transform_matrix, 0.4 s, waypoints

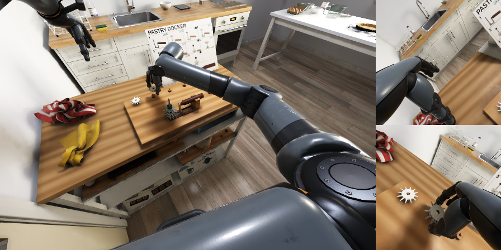R 709 -36 90, -9 18 -98, 92 39 -1, 21, tips 17 20 123, 26 71 125, 6 44 66, -13 41 58. L 771 174 279, 0 0 -100, -100 0 0, 96, tips 17 13 122, 29 -106 123, 6 -107 125, -18 -107 121. Camera 122 -22 522, 58 -19 -79, -31 -95 0
right matrix: -0.380 0.921 -0.086 0.709 0.904 0.389 0.178 -0.036 0.198 -0.010 -0.980 0.090; gripper: 0.021; thumb: 0.017 0.020 0.123; index: 0.026 0.071 0.125; middle: 0.006 0.044 0.066; ring: -0.013 0.041 0.058
left matrix: 0.001 -1.000 -0.001 0.771 -1.000 -0.001 0.000 0.174 0.000 0.001 -1.000 0.279; gripper: 0.096; thumb: 0.017 0.013 0.122; index: 0.029 -0.106 0.123; middle: 0.006 -0.107 0.125; ring: -0.018 -0.107 0.121

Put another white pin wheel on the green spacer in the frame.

right matrix: -0.597 0.796 -0.100 0.631 0.787 0.605 0.123 -0.064 0.159 -0.005 -0.987 0.151; gripper: 0.006; thumb: 0.017 0.027 0.122; index: 0.025 0.065 0.123; ring: -0.013 0.042 0.060
left matrix: 0.000 -1.000 0.000 0.770 -1.000 0.000 0.000 0.173 0.000 0.000 -1.000 0.280
